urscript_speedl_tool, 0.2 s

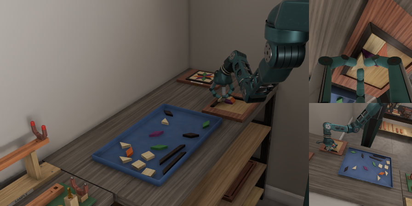R 312 757 1588, 0 100 0, 83 0 -56, 20, tips 0 -19 136, 15 9 136, -16 9 136. Base. Camera 791, -2 43 90, 100 5 0

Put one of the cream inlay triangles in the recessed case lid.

speedl(in_tool([0.005, 0.003, 0.013, -0.02, -0.06, 0.00]), a=5)
rq_move(224)
set_thumb([0.000, 0.000, 0.000])
set_index([0.000, 0.000, 0.000])
set_middle([0.000, 0.000, 0.000])
set_base([0.000, 0.000, 0.00])
